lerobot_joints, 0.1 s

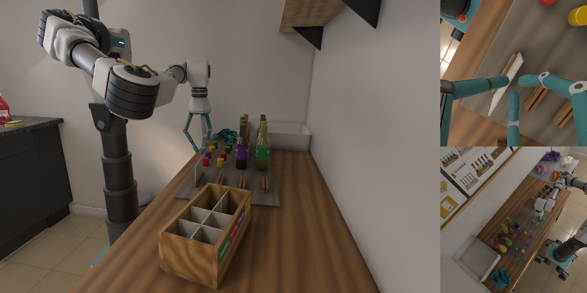R joints 65 31 -84 132 69 -99 95, 380 -10 133, 0 0 -100, 100 6 0, 14, tips 0 -13 200, 11 7 199, -12 7 200. Torso joints 486. Base. Camera 634 -853 427, -19 93 -30, 98 21 1
{"j1.pos": 64.8, "j2.pos": 30.7, "j3.pos": -84.0, "j4.pos": 132.3, "j5.pos": 68.8, "j6.pos": -99.0, "j7.pos": 95.2, "grip.pos": 8, "thumb_x.pos": 0.0, "thumb_y.pos": -13.4, "thumb_z.pos": 199.8, "index_x.pos": 11.5, "index_y.pos": 7.2, "index_z.pos": 199.3, "middle_x.pos": -11.8, "middle_y.pos": 6.9, "middle_z.pos": 199.8, "t1.pos": 486.1, "forward.pos": 0.0, "left.pos": 0.0, "turn_left.pos": 0.0}

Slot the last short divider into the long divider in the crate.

{"j1.pos": 63.9, "j2.pos": 30.8, "j3.pos": -85.0, "j4.pos": 131.8, "j5.pos": 67.2, "j6.pos": -98.3, "j7.pos": 94.6, "grip.pos": 11, "thumb_x.pos": 0.0, "thumb_y.pos": -16.0, "thumb_z.pos": 199.8, "index_x.pos": 14.2, "index_y.pos": 8.2, "index_z.pos": 200.0, "middle_x.pos": -14.7, "middle_y.pos": 8.0, "middle_z.pos": 199.8, "t1.pos": 486.1, "forward.pos": 0.0, "left.pos": 0.1, "turn_left.pos": 0.0}
